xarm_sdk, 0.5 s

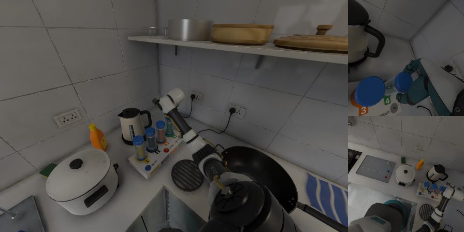R 537 -507 1004, 0 -2 -100, 85 -53 1, 57, tips 15 11 125, 24 83 126, 6 83 125, -10 40 65, -21 38 58. Base. Head -45 34. Camera 72 -68 1465, 57 -59 -58, -71 -71 2
arm.set_servo_cartesian([537.0, -506.9, 1004.4, 179.3, 0.9, 57.8])
arm.set_gripper_position(508)
arm.move_thumb(15.2, 10.8, 124.6)
arm.move_index(24.2, 83.1, 125.6)
arm.move_middle(6.3, 83.1, 125.5)
arm.move_ring(-9.9, 40.5, 64.7)
arm.move_little(-21.1, 38.3, 58.0)
base.move(0.0, 0.0, 0.0)
head.move(-45.1, 33.9)

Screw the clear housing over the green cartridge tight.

arm.set_servo_cartesian([537.2, -507.5, 1005.4, 179.9, 1.0, 114.2])
arm.set_gripper_position(498)
arm.move_thumb(15.1, 11.1, 124.6)
arm.move_index(24.2, 82.6, 125.6)
arm.move_middle(6.3, 81.7, 125.4)
arm.move_ring(-10.0, 40.3, 65.2)
arm.move_little(-20.6, 38.5, 58.3)
head.move(-45.0, 33.9)
